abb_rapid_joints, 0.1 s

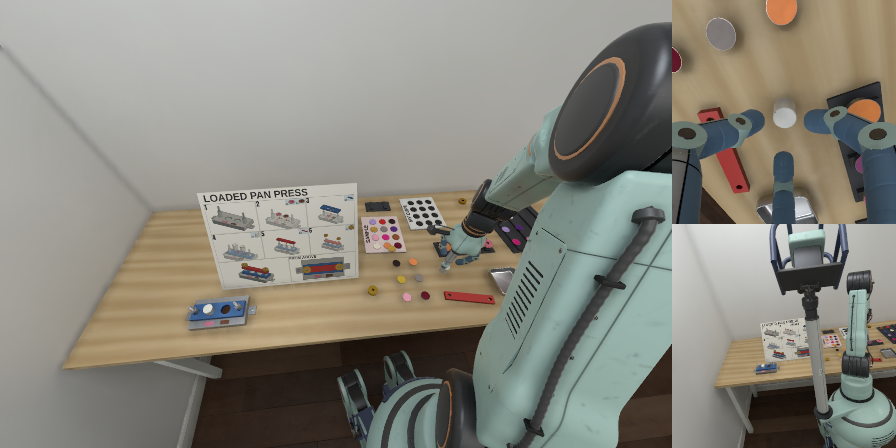R joints 41 14 125 14 33 12, 273 -256 72, 2 0 -100, 43 -90 1, 37, tips 0 -26 146, 23 13 146, -23 13 146. Torso joints 194. Base. Camera 50 184 659, 61 -21 -77, -33 -95 0
MoveAbsJ [41.3,14.1,124.6,13.6,33.2,12.2], vmax, fine, tool0;
g_MoveTo 37.1;
Set_thumb [0.0,-26.3,146.4];
Set_index [23.0,13.5,146.1];
Set_middle [-23.2,13.0,146.3];
Set_torso [194.3];
Set_base [0.0,0.0,0.0];

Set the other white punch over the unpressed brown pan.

MoveAbsJ [41.8,15.9,123.6,13.4,33.1,11.9], vmax, fine, tool0;
g_MoveTo 37.2;
Set_thumb [0.0,-26.4,146.4];
Set_index [23.2,13.5,146.1];
Set_middle [-23.4,13.0,146.3];
Set_base [-0.2,0.1,0.0];
